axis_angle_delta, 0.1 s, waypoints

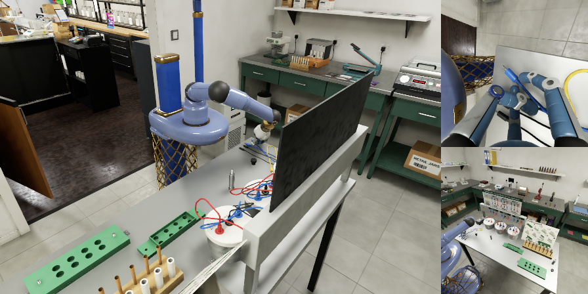R 363 171 20, -50 22 -84, 77 -32 -55, 26, tips 0 28 102, 15 9 146, -15 9 146. Base. Camera 1104 -984 794, -56 65 -51, 75 66 2

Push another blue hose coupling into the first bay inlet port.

position: 0.0 0.1 -0.8; rotation: -0.49 -0.36 0.79 0.8; gripper: 2.6; thumb: 0.0 0.0 0.0; index: 0.0 0.0 0.0; middle: 0.0 0.0 0.0
base: 0.0 0.0 0.0
